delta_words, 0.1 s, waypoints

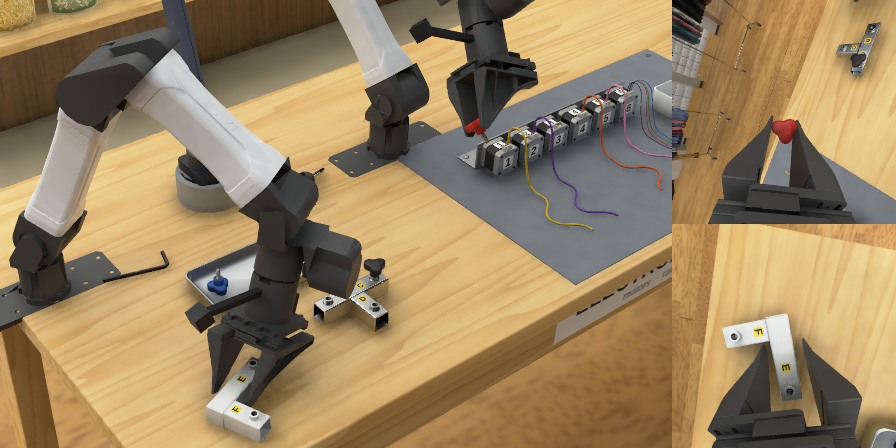R -108 968 956, -21 92 -33, -87 -2 50, 46. L 197 779 1265, 13 59 -79, -55 71 44, 28. Camera 986, 1 60 80, 100 -2 0

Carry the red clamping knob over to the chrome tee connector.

R right 11 up 48 away 20 tipaway 0 L left 1 tipaway 0 close 4
